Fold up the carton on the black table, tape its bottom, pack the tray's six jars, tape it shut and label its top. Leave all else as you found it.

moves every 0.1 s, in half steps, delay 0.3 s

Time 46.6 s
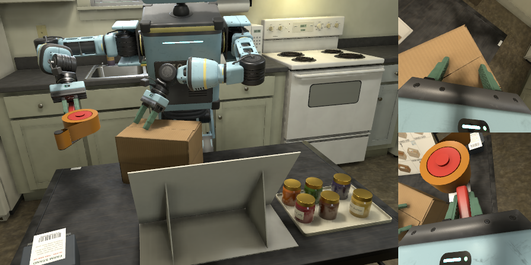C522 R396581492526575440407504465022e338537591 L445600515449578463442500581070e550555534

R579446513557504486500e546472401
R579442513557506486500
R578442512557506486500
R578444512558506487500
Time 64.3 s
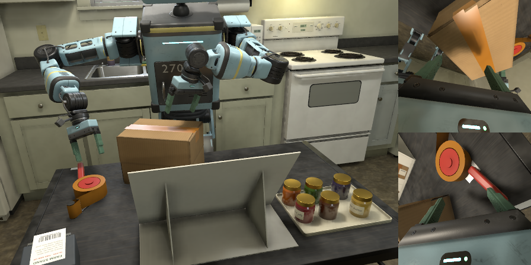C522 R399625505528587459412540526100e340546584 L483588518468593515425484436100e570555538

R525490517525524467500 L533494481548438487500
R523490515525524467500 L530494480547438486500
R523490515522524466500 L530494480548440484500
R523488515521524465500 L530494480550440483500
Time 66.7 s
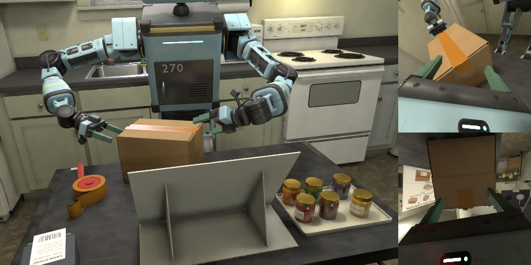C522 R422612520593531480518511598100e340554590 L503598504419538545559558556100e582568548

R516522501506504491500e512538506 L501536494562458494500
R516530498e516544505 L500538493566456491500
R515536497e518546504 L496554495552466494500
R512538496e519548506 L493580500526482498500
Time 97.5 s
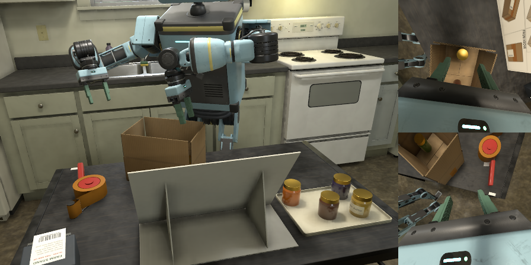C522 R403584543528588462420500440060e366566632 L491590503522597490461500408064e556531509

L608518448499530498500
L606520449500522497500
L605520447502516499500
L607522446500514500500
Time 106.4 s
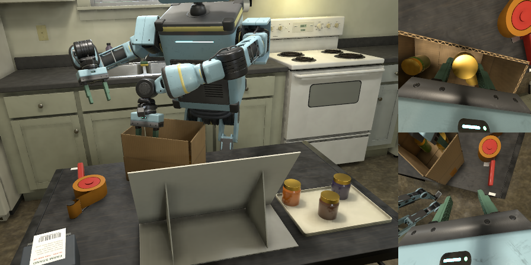C522 R403584543528588462420500440060e366566632 L451621503492597477405500532054e530545516

L502532499
L500516500
hold
hold
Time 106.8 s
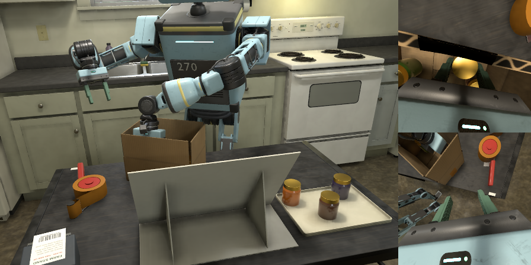C522 R403584543528588462420500440060e366566632 L451634503492597477405500532054e528554519

hold
L500502500500500500510
hold
hold
hold
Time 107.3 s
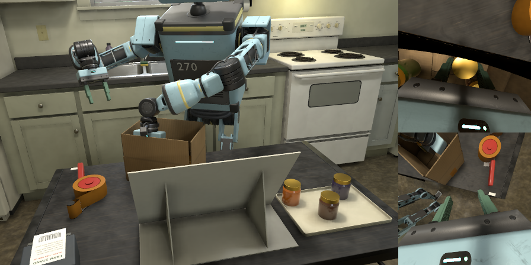C522 R403584543528588462420500440060e366566632 L451636503492597477405500532054e528555519

L500492500
L500448500
L503400500
L507376502
L512378506
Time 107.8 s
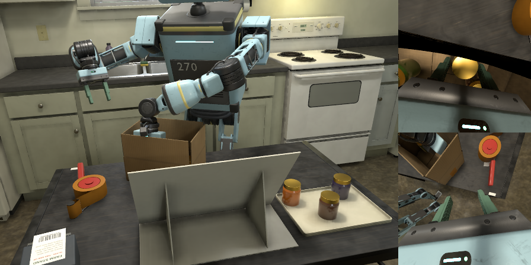C522 R403584543528588462420500440060e366566632 L451635503492597477405500532064e528555519

L515380507
L518384504
L534406492502496499500
L555432480502494499500
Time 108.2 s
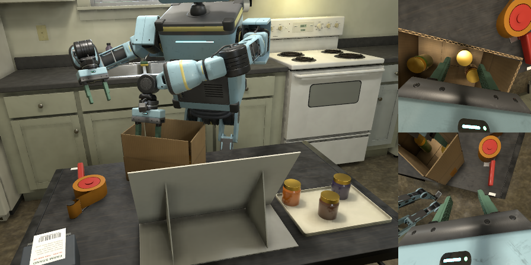C522 R403584543528588462420500440060e366566632 L453611504492597477405500532064e532541515

L579468462500490500500
L599496449500486500500
L607508443500484500500
L608510445500486500500e596496492
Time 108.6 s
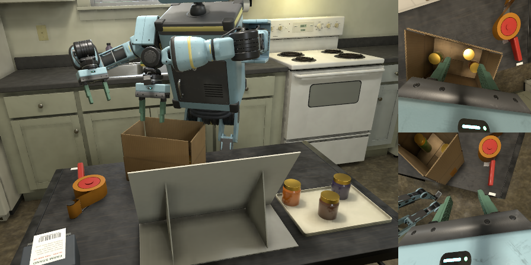C522 R403584543528588462420500440060e366566632 L460590502493597477405500530064e541529512

L610512444499486498500
L610510444500484497500
L608514445502484499500
L608514445500486500512
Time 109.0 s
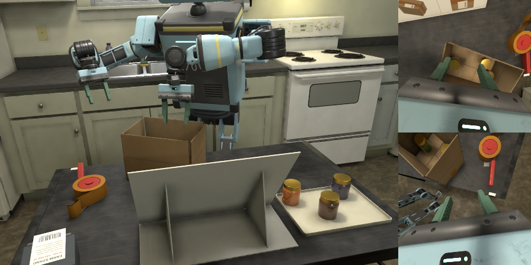C522 R403584543528588462420500440060e366566632 L483591491495597476402499519064e563528509

L610516446500488500500
L611518448500488500500
L609522449500488500500
L609526449500490500500e566508526
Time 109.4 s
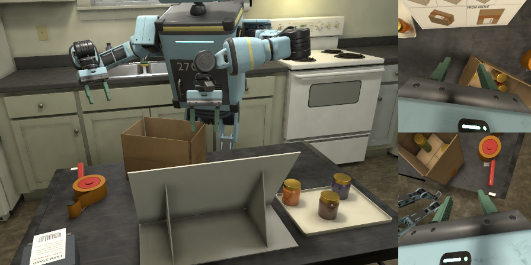C522 R403584543528588462420500440060e366566632 L508593479498597476400500508066e583530511

L610528451499490498500
L610524451499490498500
L610526451500490500500
L610526451500490500500
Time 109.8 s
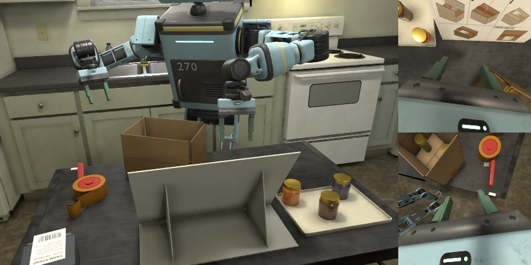C522 R403584543528588462420500440060e366566632 L532598468500597476400500500076e600532516

L610526451500490500500
L609526449500490500500e526506518
L609526449500490500500
L608524450499490498500
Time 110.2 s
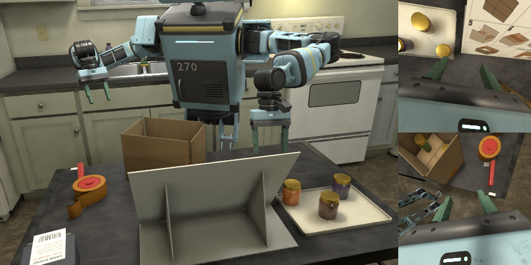C522 R403584543528588462420500440060e366566632 L557604457502597476400500492076e611536523

L606524454499490498500
L594520458500492500500
L560514473
L528508487499498498500
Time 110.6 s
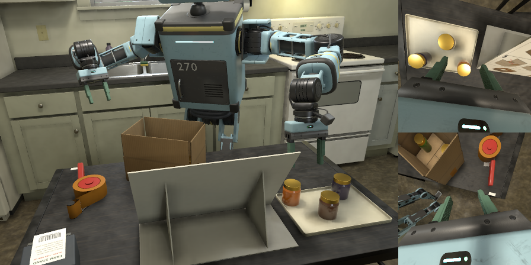C522 R403584543528588462420500440060e366566632 L581610447504597476401500484076e615538526

hold
hold
hold
hold
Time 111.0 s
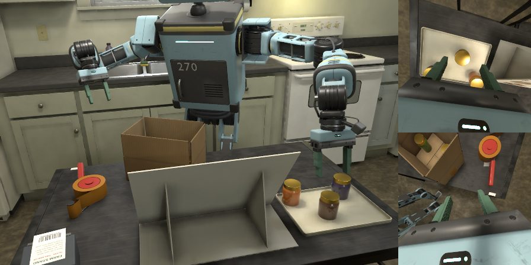C522 R403584543528588462420500440060e366566632 L595613441505597477402500481076e614540525

L500530500
L500560500
L498574501
L497568500
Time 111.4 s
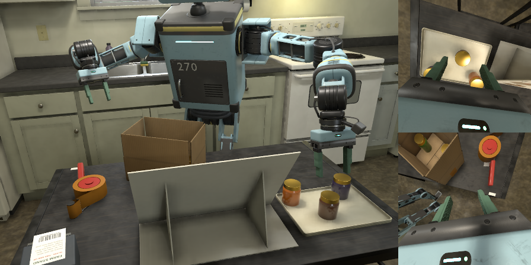C522 R403584543528588462420500440060e366566632 L595613441505597476402500480076e614540525

L498556501
L498542501
L500536500
L500534500
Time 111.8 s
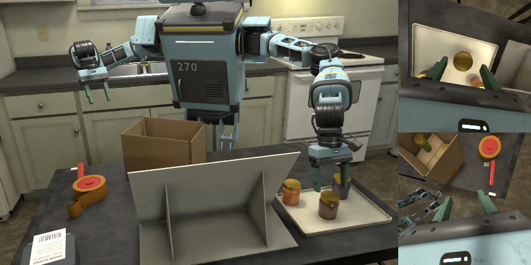C522 R403584543528588462420500440060e366566632 L595627441505597476402500480076e611547524

L500520500
hold
L500500500
L500500500500500500460
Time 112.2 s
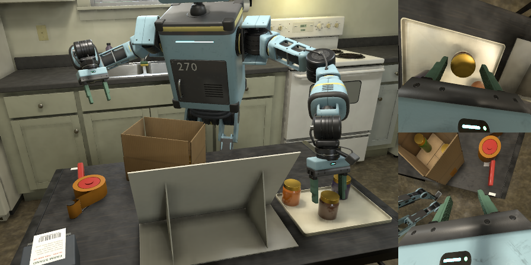C522 R403584543528588462420500440060e366566632 L595636441505597476402500480076e608551523

L500500500500500500460
L500500500500500500460
L500500500500500500460
L500500500500500500490
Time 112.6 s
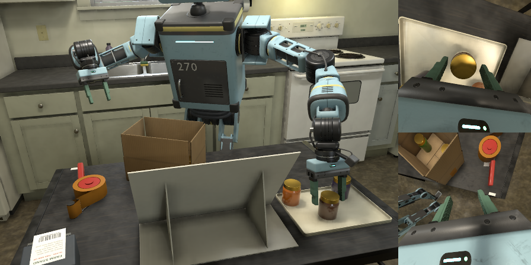C522 R403584543528588462420500440060e366566632 L595636441505597476402500480069e608551522

L500500500501500502490
L500500500501500502490
L500500500500500500500
hold
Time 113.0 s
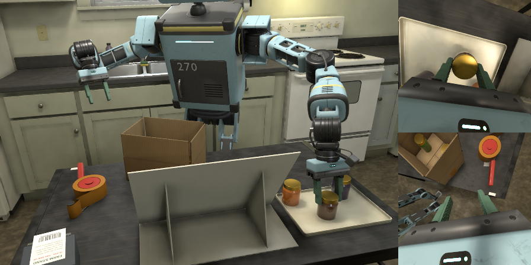C522 R403584543528588462420500440060e366566632 L595636441505597476402500480054e608551522

hold
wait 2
L500448500e516466505
L498396501
L488376504
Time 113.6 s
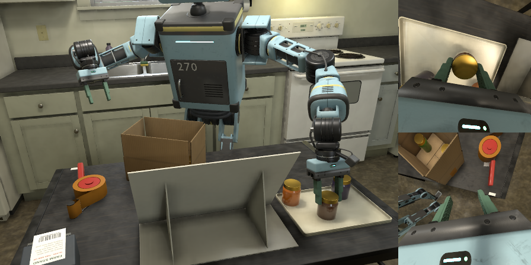C522 R403584543528588462420500440060e366566632 L595636441505597476402500480054e608551522

L473392515
L449410522500504500500
L429432532500510500500
L411450541500512500500
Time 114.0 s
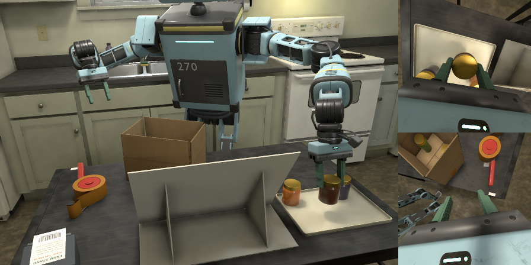C522 R403584543528588462420500440060e367566632 L594619441505597476402500480054e613543524

L397458546500512500500
L392462550500512500500e484478489
L391462551500512500500e479478485
L392462550500510500500e471480481
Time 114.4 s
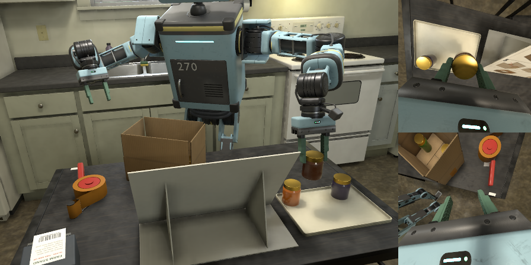C522 R403584543528588462420500440060e366566632 L579604448504597476401500486054e616536526

L391464551501510502500e462484476
L392460550500512503500e457478475
L394466551500512500500
L391462551500512500500
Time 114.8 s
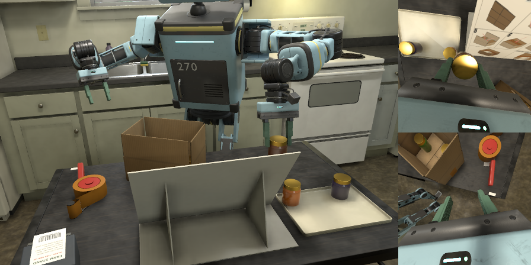C522 R403584543528588462420500440060e366566632 L556596459502597476400501495054e611532523

L392464552500512500500
L394466551500512500500
L394468551500512500500
L390476554501514502500e420480479
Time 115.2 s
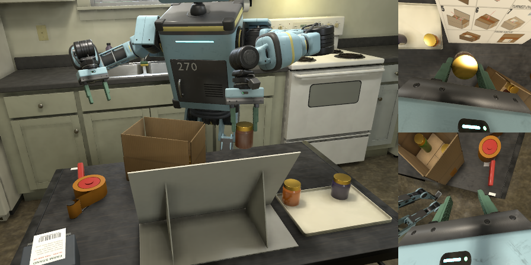C522 R403584543528588462420500440060e366566632 L532588469499597476400500503054e601528517

L390486556501516502500e415482483
L391494558500518500500
L392496560500518500500
L397502559500518500500
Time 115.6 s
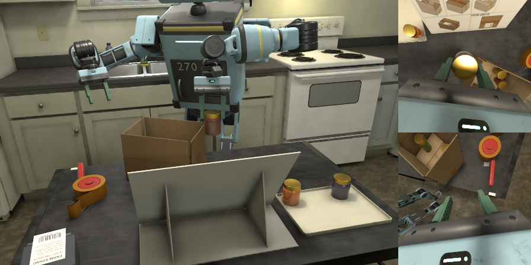C522 R403584543528588462420500440060e366566632 L508581481497597476401500513054e584524512

L406512552500518500500
L437542532498512501500
L470572510
L494594492501502502500
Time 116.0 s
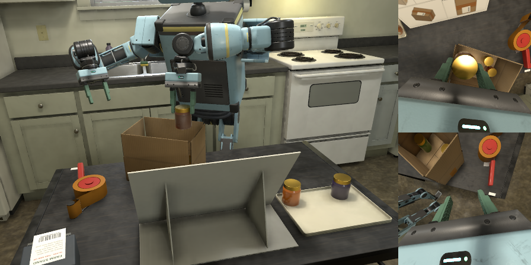C522 R403584543528588462420500440060e366566632 L484581493494597477404501526054e564523509

L505602486e498550497
L508606487500500500500e497550500
L506602491
L504598495
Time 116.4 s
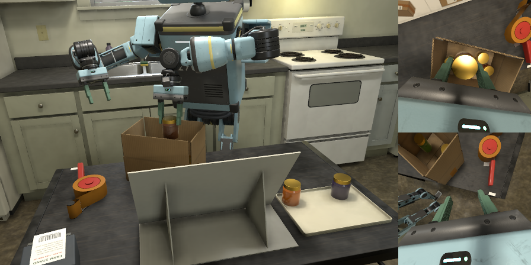C522 R403584543528588462420500440060e366566632 L475595497492597477405500532054e555530509

L502596499
L500582500
L501566502
L500546500
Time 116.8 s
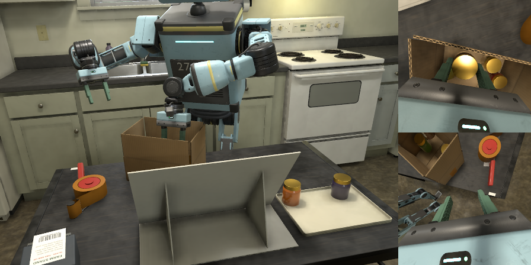C522 R403584543528588462420500440060e366566632 L476618494493597477405500532054e554542509

L500530500
L500514500
L500506503
hold
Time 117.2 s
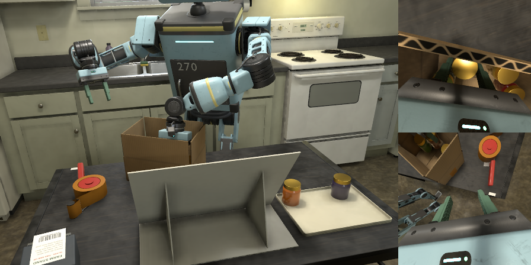C522 R403584543528588462420500440060e366566632 L476634495492597477405500532054e551551511

hold
L500498500500500500500
hold
hold
hold
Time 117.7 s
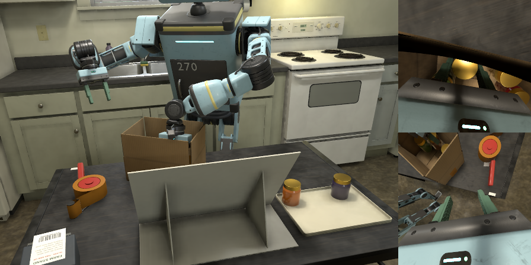C522 R403584543528588462420500440060e366566632 L476636494493597477405500532054e551552511

L500500500500500500510
hold
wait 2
L500482500
L500436503
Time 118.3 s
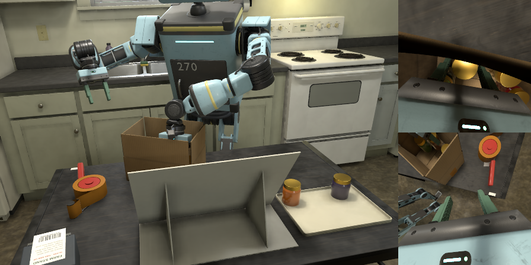C522 R403584543528588462420500440060e366566632 L476636494493597477405500532064e551552511

L498394504
L496380508
L496380511
L494380512
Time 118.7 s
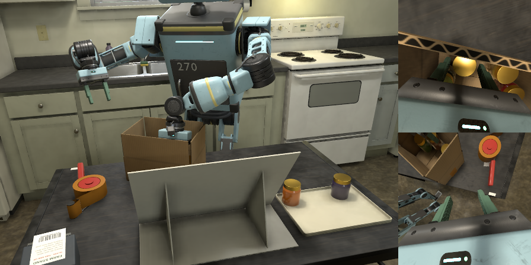C522 R403584543528588462420500440060e366566632 L476629495493597477405500532064e552549510

L501390512503496500500
L521412505504488502500
L547444493508476504500
L573478481515460507500
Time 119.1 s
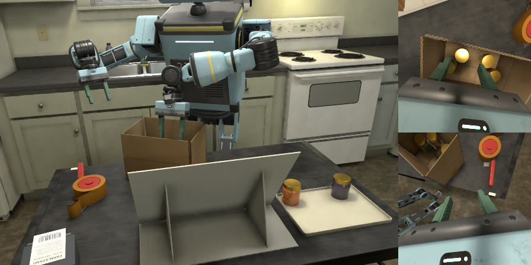C522 R403584543528588462420500440060e366566632 L475603497492597477405500532064e555535509

L590500473519448509500e587504500
L599512472519444509500e594508506
L600514471519442509500
L601516472519444509500
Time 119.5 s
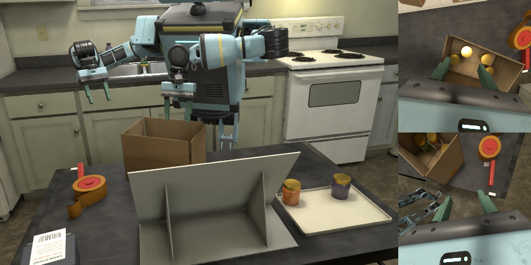C522 R403584543528588462420500440060e366566632 L484589496493598481401495514064e565529509

L604516473518448507512
L607516473515458507500
L610520471511468504500
L614522473510472503500e585508541
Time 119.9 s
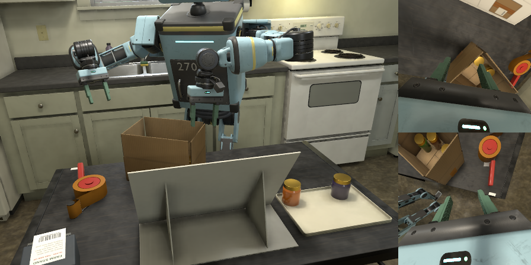C522 R403584543528588462420500440060e366566632 L506592490492599492405490470064e586532511

L616522472508474504500e580506545
L614522473508476504500e570508545
L614524476510476503500
L614522473508474504500
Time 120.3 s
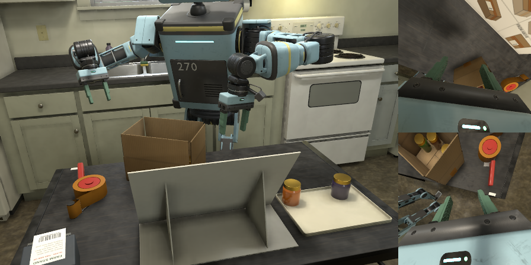C522 R403584543528588462420500440060e366566632 L531597484489599499418490444076e606535519

L615524474508474504500
L615524474508474504500
L614522473508474504500
L614522473510476503500
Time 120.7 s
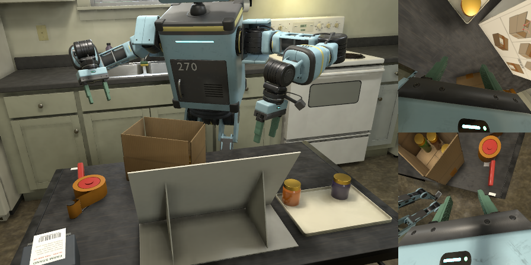C522 R403584543528588462420500440060e366566632 L556601479485599503431491429076e620537530

L613522474510476503500
L613524474508474504500e509500508
L613522474507474502500
L605520474507476502500
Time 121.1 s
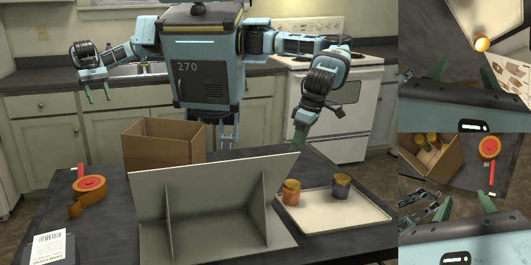C522 R403584543528588462420500440060e366566632 L582606473481598506446494416076e627539537

L587518480507482502500
L550510488503490500500
L521504495500494500500
hold
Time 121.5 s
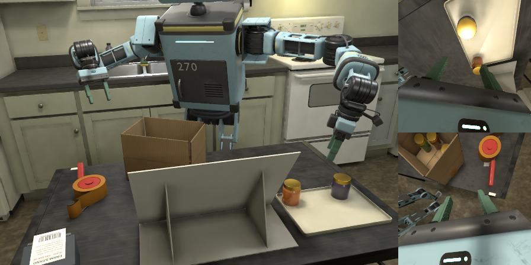C522 R403584543528588462420500440060e366566632 L606611468476597508463499407076e628540538

hold
hold
L503532498
L505562496
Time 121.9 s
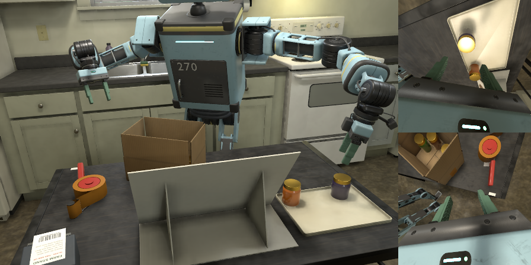C522 R403584543528588462420500440060e366566632 L613613466475596508468499405076e627541537

L505572496
L503566498
L503556500
L502544499
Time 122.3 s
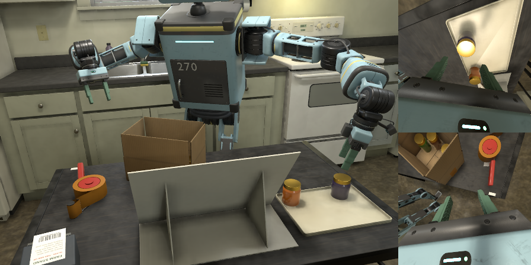C522 R403584543528588462420500440060e366566632 L614619466475597508468500405076e625544535

L502538499
L500534500
L500520500
hold
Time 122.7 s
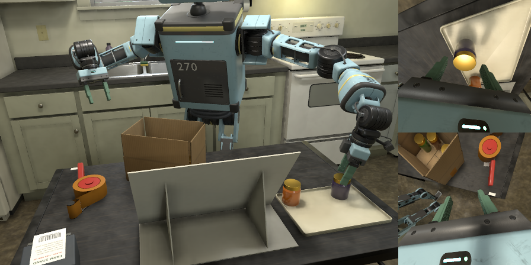C522 R403584543528588462420500440060e366566632 L615632466475597508468500405076e621550532

hold
L500498500500500500460
L500500500500500500460
L500500500500500500460
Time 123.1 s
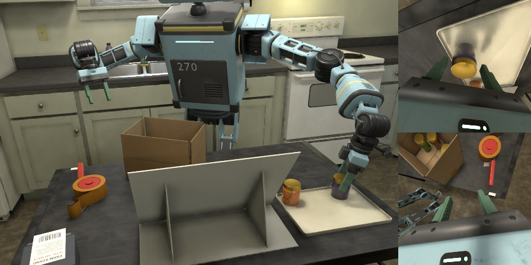C522 R403584543528588462420500440060e366566632 L615637466475597508468500405076e619552531

L500500500500500500460
L500500500500500500490
L500500500500500500490
L500500500500500500490
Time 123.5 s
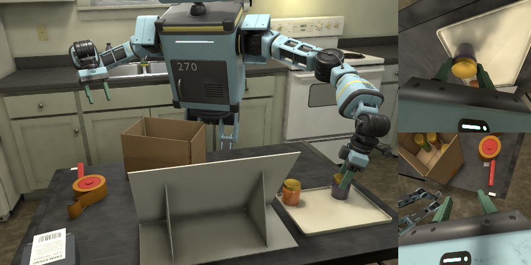C522 R403584543528588462420500440060e366566632 L615636466475597508468500405054e619552531

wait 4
L500446500
L498394501
L488378507500500500500
L471392514500502500500e532452526
L448414521500514500500e523462521
L425436530501526502500
